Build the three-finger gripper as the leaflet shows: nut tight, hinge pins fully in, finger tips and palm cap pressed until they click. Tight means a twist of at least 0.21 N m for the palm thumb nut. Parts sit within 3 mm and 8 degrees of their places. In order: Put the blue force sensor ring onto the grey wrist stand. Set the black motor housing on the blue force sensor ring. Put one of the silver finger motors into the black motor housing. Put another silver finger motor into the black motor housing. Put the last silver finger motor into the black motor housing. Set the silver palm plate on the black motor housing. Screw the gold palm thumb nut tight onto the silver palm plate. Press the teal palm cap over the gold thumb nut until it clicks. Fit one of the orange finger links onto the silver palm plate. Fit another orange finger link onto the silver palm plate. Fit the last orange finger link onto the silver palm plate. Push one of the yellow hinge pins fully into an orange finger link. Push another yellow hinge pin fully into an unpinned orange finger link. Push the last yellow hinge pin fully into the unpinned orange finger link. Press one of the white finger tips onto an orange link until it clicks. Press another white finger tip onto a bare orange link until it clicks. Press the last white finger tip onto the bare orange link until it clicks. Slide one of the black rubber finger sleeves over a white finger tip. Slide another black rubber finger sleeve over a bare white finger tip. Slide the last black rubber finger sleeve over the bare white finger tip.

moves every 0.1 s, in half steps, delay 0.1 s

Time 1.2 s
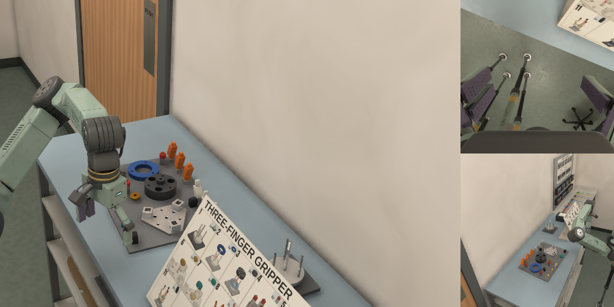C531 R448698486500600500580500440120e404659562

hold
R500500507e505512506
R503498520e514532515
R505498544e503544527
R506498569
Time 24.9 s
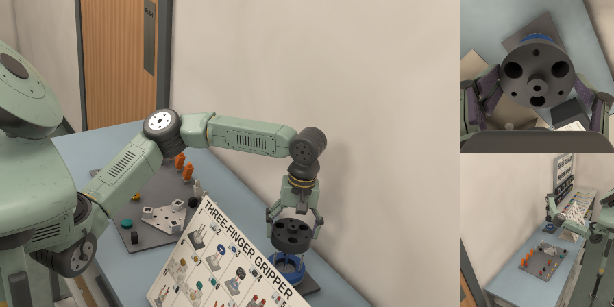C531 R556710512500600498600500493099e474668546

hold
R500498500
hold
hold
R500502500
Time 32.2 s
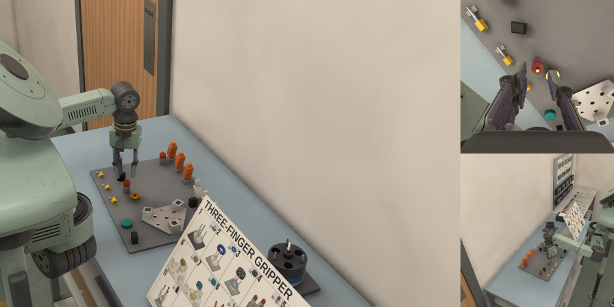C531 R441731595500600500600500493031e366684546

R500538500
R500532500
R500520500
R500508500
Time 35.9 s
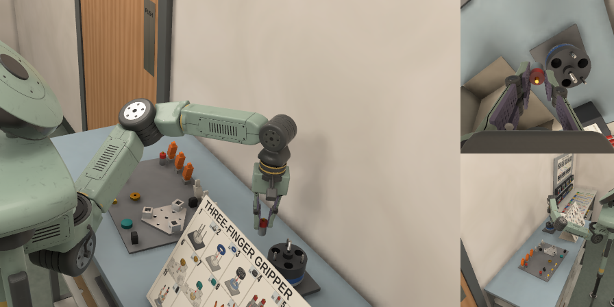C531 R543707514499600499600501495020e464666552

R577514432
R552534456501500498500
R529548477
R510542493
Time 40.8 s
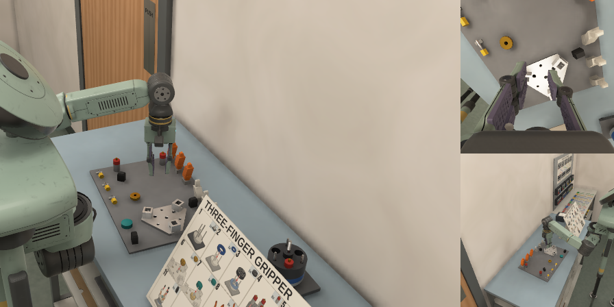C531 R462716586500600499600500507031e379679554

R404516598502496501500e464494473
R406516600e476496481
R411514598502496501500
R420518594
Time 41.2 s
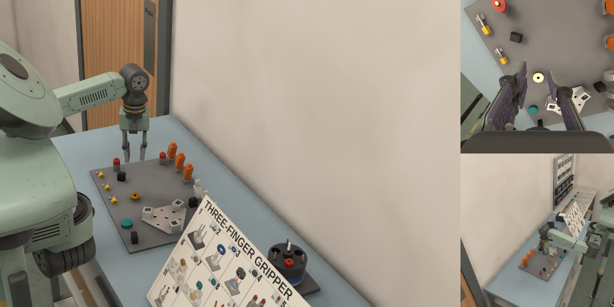C531 R442720607501600499600500509031e374680550

R435522584
R455534564
R473542544
R490538522
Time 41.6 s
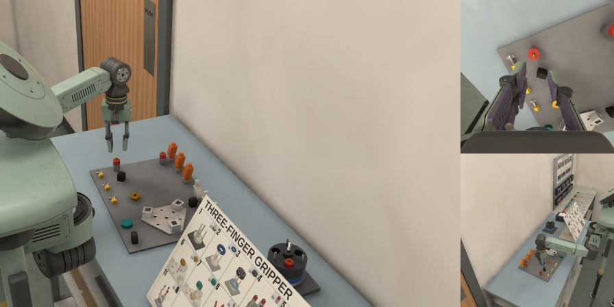C531 R429725622501600499599499510031e375684553

R498526508502498501500
R502512501
hold
hold
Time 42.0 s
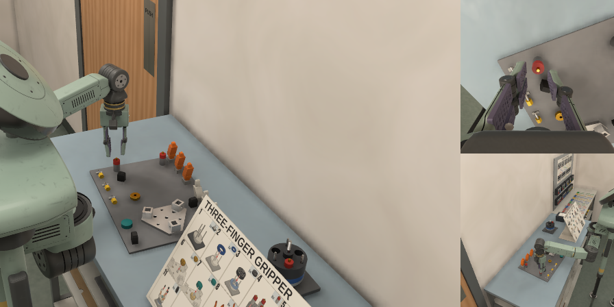C531 R428730624500600500599500511031e375686553

R500500500
R500502500
R500510500
R502520501
R502530501
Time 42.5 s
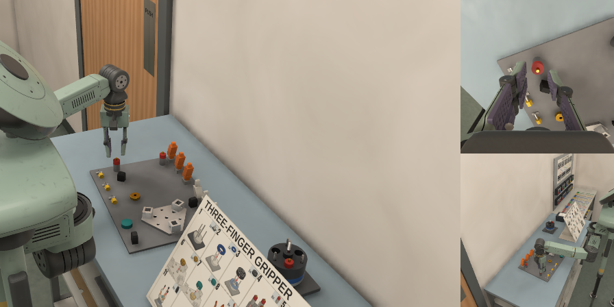C531 R428731624500600500599500511031e374687553

R502536501
R500532500
R500522500
hold
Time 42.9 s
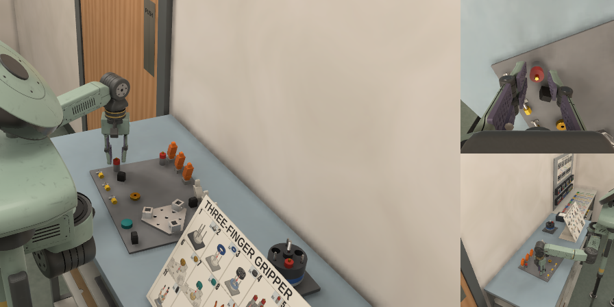C531 R429738624500600500599500511031e373690553

hold
hold
R500500500500500500478
hold
R500502500
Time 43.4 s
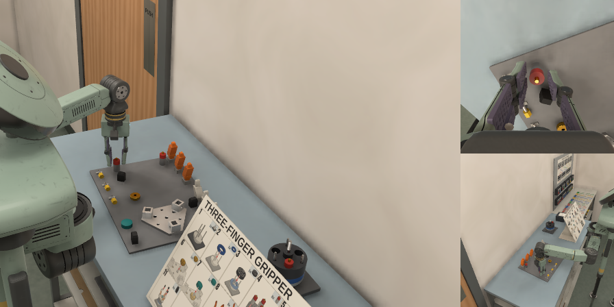C531 R429739624500600500599500511029e373690553

hold
hold
hold
hold
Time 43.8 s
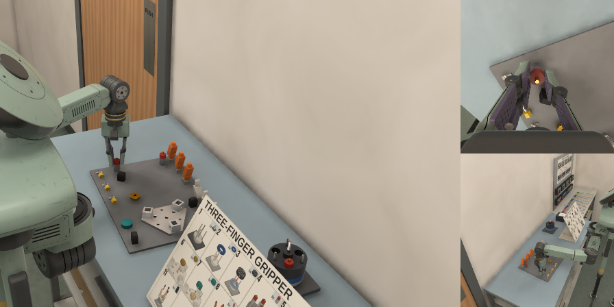C531 R429739624500600500599500511020e373690553

hold
R500488500
R503474497
R517454484500498500500
R536442467500496500500
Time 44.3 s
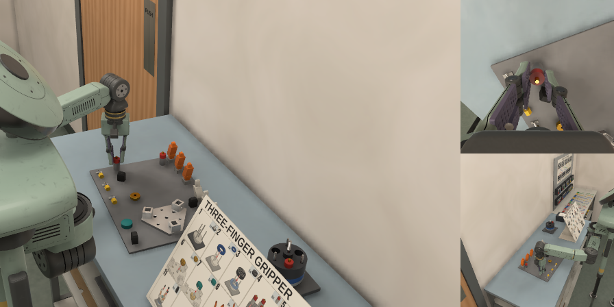C531 R429735623500600500599500511020e374687553

R564446443500490500500
R585462424500486500500
R599476413500482500500
R601482412498480499500
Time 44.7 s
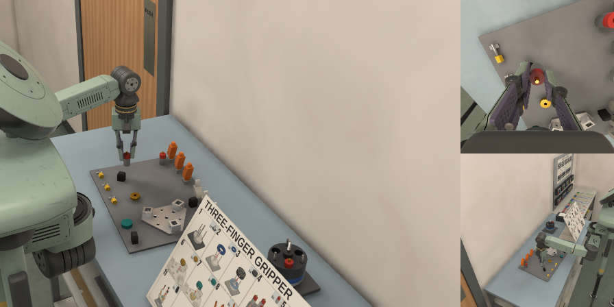C531 R443725611500600501598500519020e376681553

R602482410498478499500
R602484410498476499500
R602484408498476499500e548462513
R599484411499476498500e555458511
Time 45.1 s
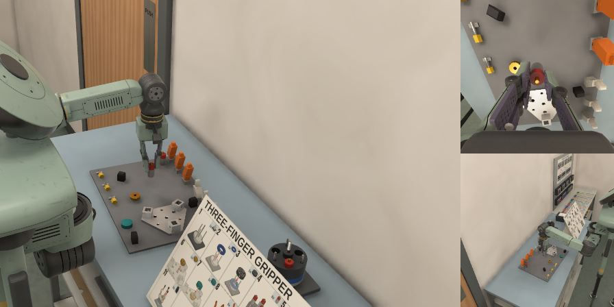C531 R465722592499600501594500535020e385674555

R602482410499476498500e563476520
R604484409499476498500e573496529
R604484409498476499500e582490525
R599484411500474500500e589490523
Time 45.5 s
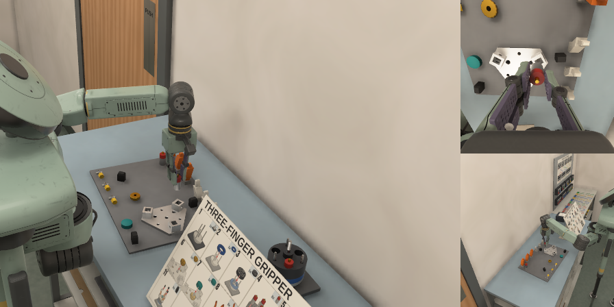C531 R486718572500600500586500551020e400670560

R600482409501474498500e596494521
R602484410501476498500e602492514
R602484410498476499500e611500510
R602484410498476499500e614496501
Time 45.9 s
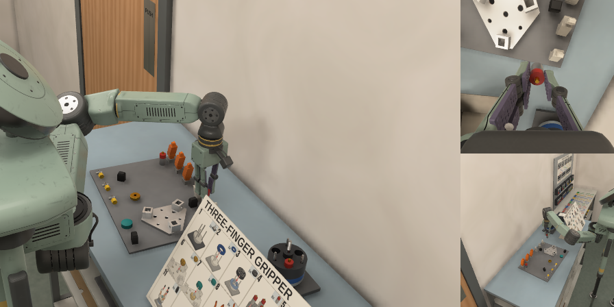C531 R507715554499600501575500566020e422669563

R601484412501478498500e614496492
R599484411501478498500e618500485
R600484409501480498500e617496474
R597486413501482498500
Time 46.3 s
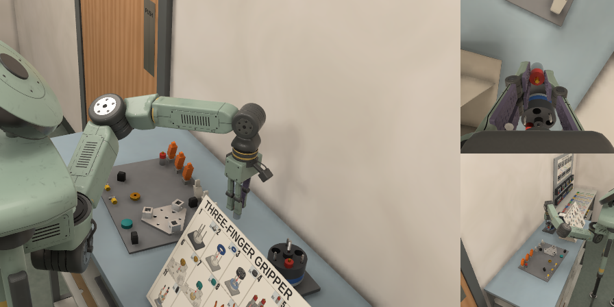C531 R528712535499600500563500577020e447668560

R589490419501484498500
R577500432501486498500
R554520455
R532536474
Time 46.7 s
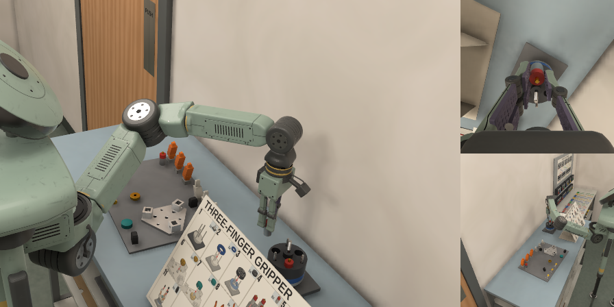C531 R546711519499600501554500584020e465666551

R513536489
R504526499
R499512502
hold
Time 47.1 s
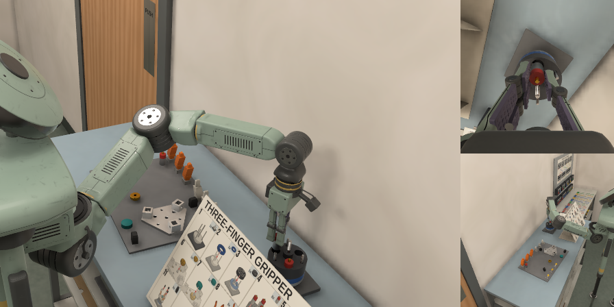C531 R549717517500600501554500584020e466668552

hold
R500504500
R500510500
R500514500
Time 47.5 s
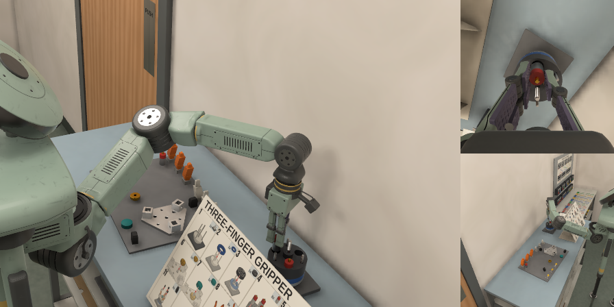C531 R549718517500600501554500584020e466669552

R500514500
R500524500
R500532500
R500530500
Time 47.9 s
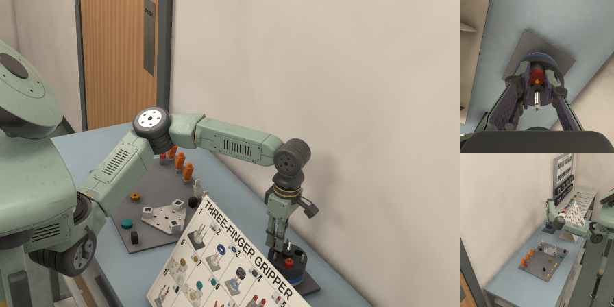C531 R549723517500600501554499584020e467671553

R500520500
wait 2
R500502500
hold
R500502500500500500510
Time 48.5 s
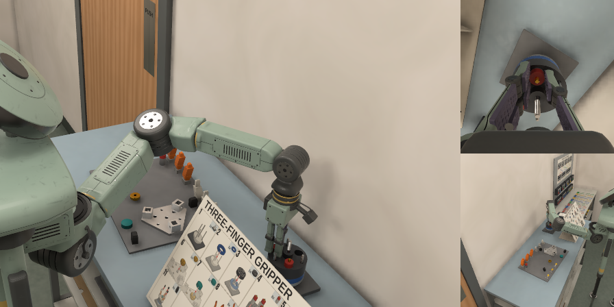C531 R549726517500600501554500584020e467672554

R500502500500500500508
hold
hold
R500498500
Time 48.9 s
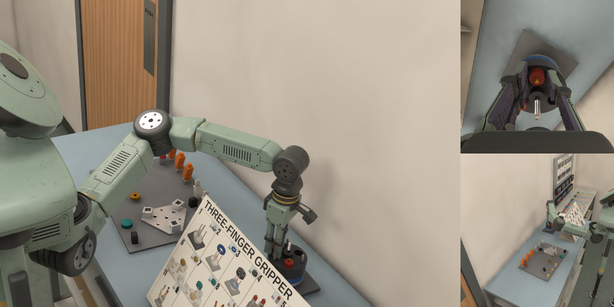C531 R549726517500600501554499584028e467672554

R500488500
R499474502
R493456510500498500500
R482448526500496500503
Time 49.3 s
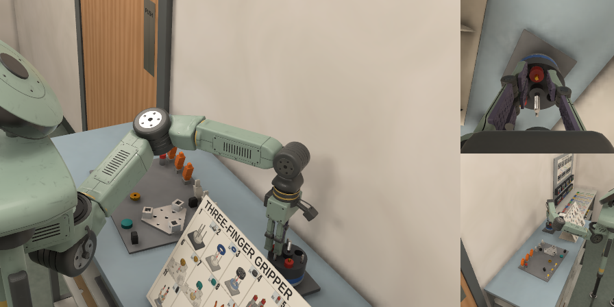C531 R548721517500600501554500584028e466670553

R462462556500494500500
R444484582500490500500
R430498601500486500500
R423504611500482500500
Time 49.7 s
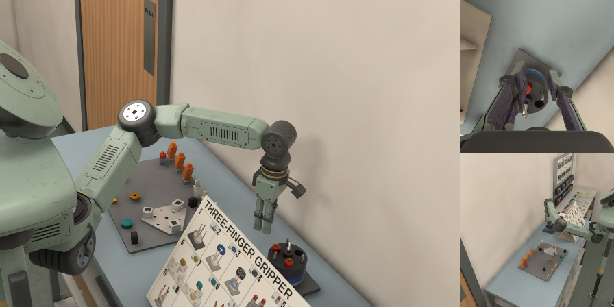C531 R537716533501600501548499588031e452668559

R421506613499482502500
R423508613499482502500
R420508615499480502500
R420508615500478500500
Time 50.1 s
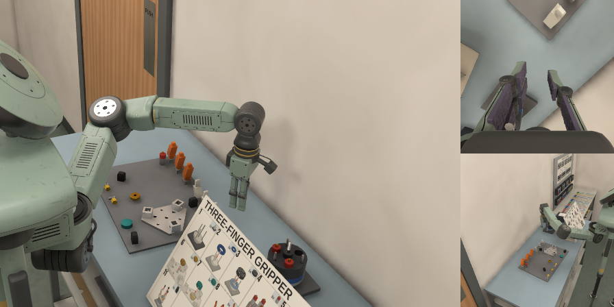C531 R521717557500600500535500594031e432671564

R421506613500478500500
R420508615502478501500
R423508613501480502500
R420508615501478502500
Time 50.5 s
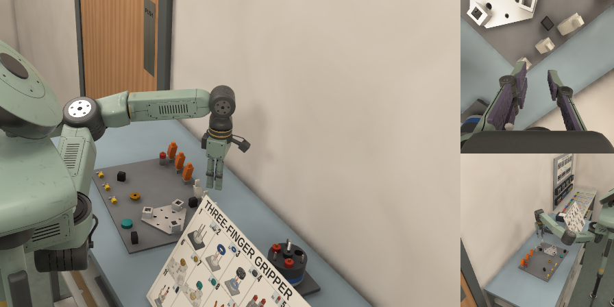C531 R504719581500600500520500598031e416674565

R423506613500478500500
R420506615500478500500
R420506617502480501500
R423508613502482501500
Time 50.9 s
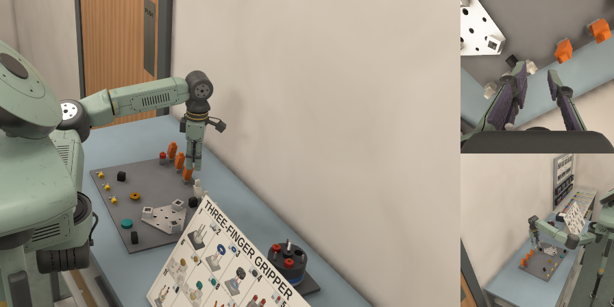C531 R487720605500600499505501600031e408677565

R423508613502482501500
R423508612502482501500
R430510601502486501500
R440514589502488501500
